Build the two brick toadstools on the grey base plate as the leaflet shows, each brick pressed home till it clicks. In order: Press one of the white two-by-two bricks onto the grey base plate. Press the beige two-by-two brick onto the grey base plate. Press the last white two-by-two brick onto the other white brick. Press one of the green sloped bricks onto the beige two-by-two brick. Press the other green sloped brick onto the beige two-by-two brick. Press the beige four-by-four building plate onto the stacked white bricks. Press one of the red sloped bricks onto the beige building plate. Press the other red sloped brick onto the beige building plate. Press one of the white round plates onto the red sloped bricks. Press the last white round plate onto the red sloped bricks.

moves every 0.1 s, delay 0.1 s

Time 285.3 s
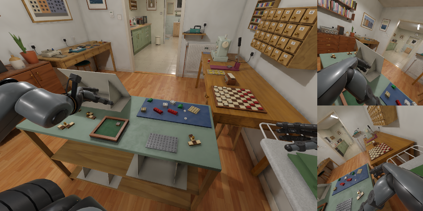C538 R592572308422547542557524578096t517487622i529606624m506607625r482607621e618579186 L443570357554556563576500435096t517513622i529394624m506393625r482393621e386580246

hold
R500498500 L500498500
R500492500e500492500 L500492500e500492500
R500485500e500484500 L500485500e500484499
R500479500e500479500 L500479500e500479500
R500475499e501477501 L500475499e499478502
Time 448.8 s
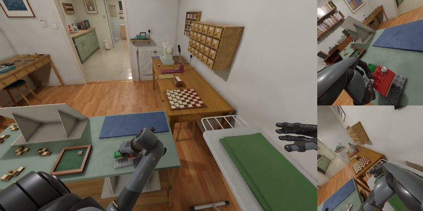C538 R592572307422547542557524578096t517487622i529606624m506607625r482607621e618579186 L464653343499600500596501471003t517469607i525443609m506455564r487458556e454630256

Lt501496498i500503499r500499500
Lt500499500i500501500r500499500
Lt500501500i500499500r500501500
Lt500502500r500501500
Lt500503500i500498500
Lt500503500i500497500
Lt500504500i500495500
Lt500501500i500494500m500501504r500501503
Lm500501507r500501505
Lt500499500i500498500m500502507r500500507
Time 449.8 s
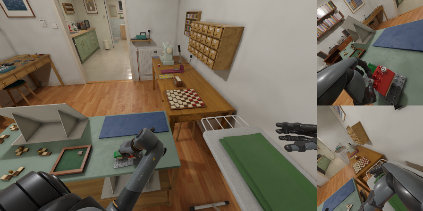C538 R592572307422547542557524578096t517487622i529606624m506607625r482607621e618579186 L464653343499600500596501471010t517473607i525438609m506455564r487459557e454630256

Lm500500506r500501506
Lt500499500m500500505r500501505
hold
Lr500500502
L500498500
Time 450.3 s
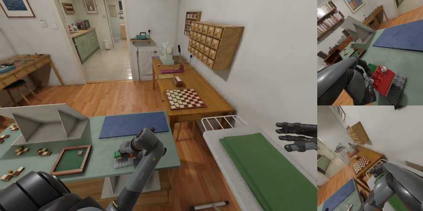C538 R592572307422547542557524578096t517487622i529606624m506607625r482607621e618579186 L464653343499600500596501471009t517472607i526436609m506457574r487460566e454630256

L500490500
L500481500
L500472501e517499506
L500467501e532498504
L500471499e532497502
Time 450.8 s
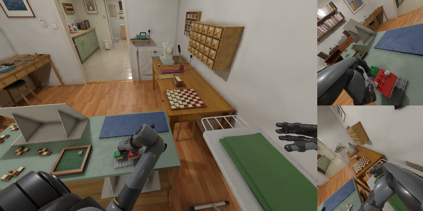C538 R592572307422547542557524578096t517487622i529606624m506607625r482607621e618579186 L464645343499600500596501471009t517472607i526436609m506457575r487460567e458630258

L500478499e524497503
L499488500e513498502
Le504499501
hold
hold
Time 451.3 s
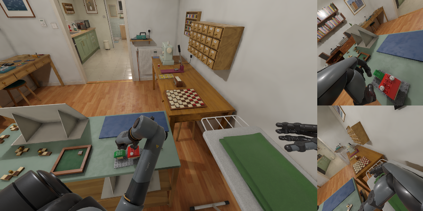C538 R592572307422547542557524578096t517487622i529606624m506607625r482607621e618579186 L464635343499600500596501471009t517472607i526436609m506457575r487460567e468628259

L501508500t501498500i500503500e493501498
L502517500t500496500i499505500e486502497
L501521500i499505500e483502497
L501521499t500497500i500506499e482502497
L501518500i499506499e482501499
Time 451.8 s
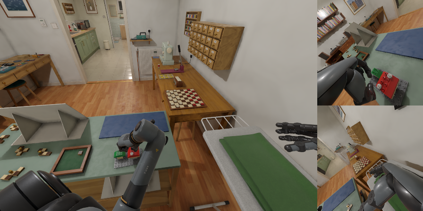C538 R592572307422547542557524578096t517487622i529606624m506607625r482607621e618579186 L464641343498600500596501471004t517469607i525440609m506457575r487460567e463629258

L501515500t500498500e484501500
L501509500t500497500i499505500e490500501
Lt500496500i500504500
Lt500496500i500504500
Lt500496500i500502500
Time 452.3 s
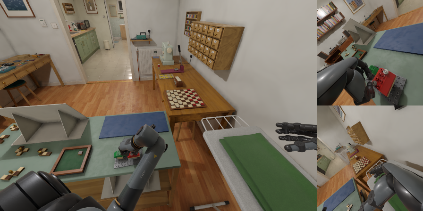C538 R592572307422547542557524578096t517487622i529606624m506607625r482607621e618579186 L464648343499600500596501471000t517465608i524448609m506457575r487460567e457630258

Lt500496500
Lt500495500
L499501500t500500499
L498503500t501498499i500503499m500500499r500500499
L497505500t501498498m500500497r500500497e493500501
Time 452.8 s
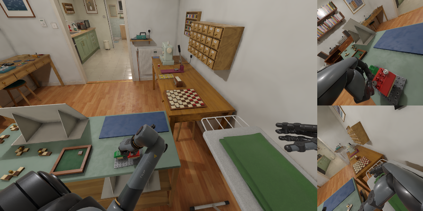C538 R592572307422547542557524578096t517487622i529606624m506607625r482607621e618579186 L464648343499600500596501471000t517461608i524449609m506457575r487460567e457630257

L498506500t501496498i500504498e492500501
L499505500t501498499i500502499m500500497r500500497
L500504500m500500497r500499498
L500503500r500499498
L500504500t500498499
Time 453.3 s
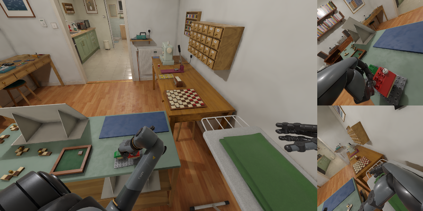C538 R592572307422547542557524578096t517487622i529606624m506607625r482607621e618579186 L464651343499600500596501471000t517461607i524450609m506456571r487460563e454630257

L500505500
L500505500t501497499i500503498
L500506500t501494497i499506496m500500499r500500499
Lt501491497i499508495m500500497r500499497
hold
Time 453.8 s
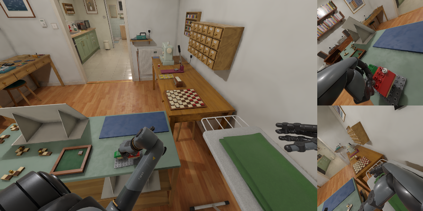C537 R592572308422547542557524578096t517487622i529606623m506607625r482607621e618579186 L463652344499600500596501471000t517461606i524450608m506456569r487459562e454630257

Lt502491497m500500497r500499497
Lm500500498r500499498
L500503500m500499498r500499498
L500501500m500499498
L500498500
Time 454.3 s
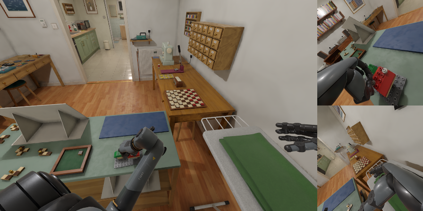C537 R592572308422547542557524578096t517487622i529606624m506607625r482607621e618579186 L463652344499600500596501471000t517460606i524450608m506456565r486457557e454630257

L500495500499500500500
L500490500
L500488500
L499491500
hold
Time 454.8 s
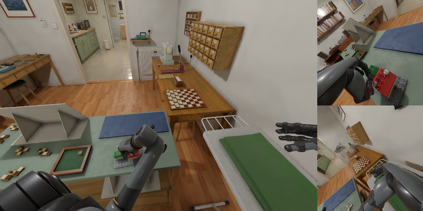C538 R592572307422547542557524578096t517487622i529606624m506607625r482607621e618579186 L464648343499600499596501471000t517460607i524450609m506455564r486457557e455630258

hold
hold
L500492500t501495498i499506497m500500501e507500499
L499483500501502499500t500509505i501491504m500501505r500502504e511500499
L496478499504507499500t500524508i502473508m500499507r500502507e496500497
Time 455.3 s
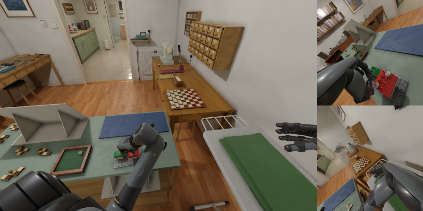C538 R592572307422547542557524578096t517487622i529606624m506607625r482607621e618579186 L463645343499600499596501471000t517460607i524450609m506455564r486457557e456630258

L492477498506511498500t499529508i502470508m500500509r500500507e477500494
L487476497506513497500t500523504i502475504m500500507r500500506e472498490
L484476497507514496500t500513501r500501504e475497486
L484480497506514496500
L486483497505512497500
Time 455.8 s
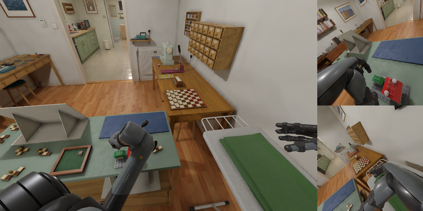C538 R592572307422547542557524578096t517487622i529606624m506607625r482607621e618579186 L458632343506599510587500451037t517490616i527417617m506456575r487459566e448629254

L489487498504508498500
L493492498503505498500
L496496499
L498499500500501500500
hold
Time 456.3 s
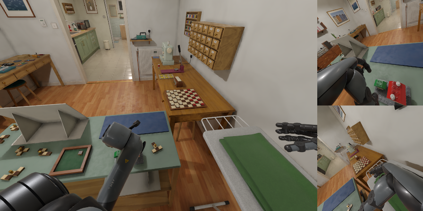C537 R592572307422547542557524578096t517487622i529606624m506607625r482607621e618579186 L454627342511598514581500441039t517491616i527416617m506456575r487460567e442628248

hold
hold
hold
hold
hold
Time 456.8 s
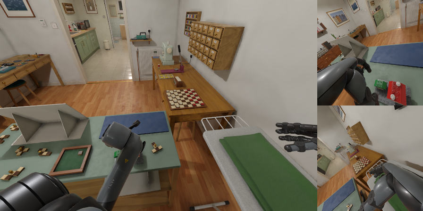C538 R592572307422547542557524578096t517487622i529606624m506607625r482607621e618579186 L453627342510599514580500440039t517491616i527416617m506456575r487460567e442628249

hold
hold
hold
hold
hold
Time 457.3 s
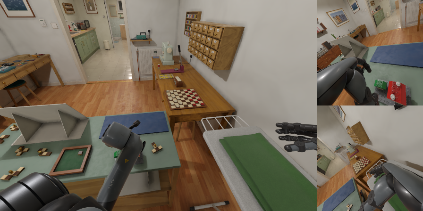C538 R592572307422547542557524578096t517487622i529606624m506607625r482607621e618579186 L453627342510599514580500440039t517491616i527416617m506456575r487460567e442628249

done
